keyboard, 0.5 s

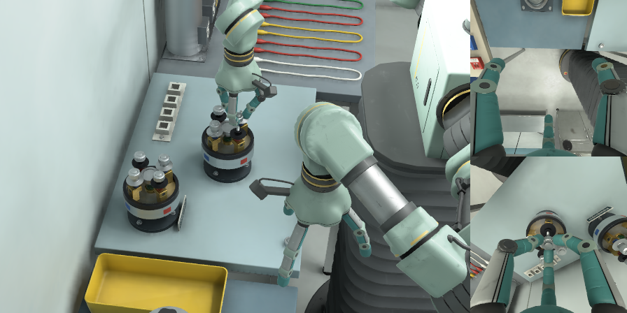R 23 1081 1231, 0 100 0, -97 0 -26, 18, tips 0 -17 146, 14 8 146, -15 9 146. L 137 937 761, 0 100 0, -40 0 92, 142, tips 0 82 147, 71 -41 147, -71 -41 147. Base. Camera 1266, 1 70 71, 100 -2 0

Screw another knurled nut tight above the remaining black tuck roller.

R> a1 f3 x15 middle -2 -1 1
